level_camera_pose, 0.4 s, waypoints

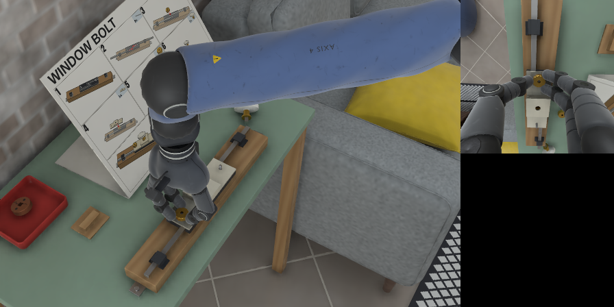R -86 925 622, -1 100 0, -84 0 54, 14, tips 0 -19 176, 15 19 178, -15 17 178. Base. Camera 992, 0 77 64, 100 0 0
R478731405499600500416500554014t500500500i500500500m500500500 B500500500

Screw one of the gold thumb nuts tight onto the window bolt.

R478731405500600500436500577024t500495500i500505500m500506500
